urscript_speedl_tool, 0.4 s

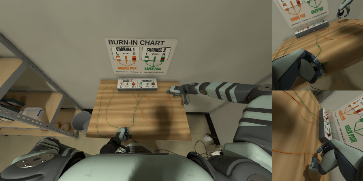R 270 686 403, 8 99 12, -85 0 53, 10, tips 15 23 90, 14 56 92, 6 36 62, -9 34 56. L -48 723 125, 50 87 5, 9 0 -100, 0, tips 15 -30 90, 16 -45 91, 5 -36 59, -8 -34 53. Base. Head 0 57. Camera 723, 0 84 54, 100 0 0

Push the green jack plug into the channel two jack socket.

speedl(in_tool([0.000, 0.000, 0.000, 0.00, 0.00, 0.00]), a=5) # right
rq_move(221) # right
set_thumb([0.000, 0.000, 0.000]) # right
set_index([0.000, 0.000, 0.000]) # right
set_middle([0.000, 0.000, 0.000]) # right
set_ring([0.000, 0.000, 0.000]) # right
speedl(in_tool([0.023, -0.014, -0.038, 0.07, -0.14, 0.24]), a=5) # left
rq_move(254) # left
set_thumb([0.000, 0.001, 0.002]) # left
set_index([-0.002, -0.004, 0.004]) # left
set_middle([0.000, 0.000, -0.003]) # left
set_ring([0.000, -0.003, -0.005]) # left
set_base([0.000, 0.000, 0.000])
set_head([0.00, 0.00])
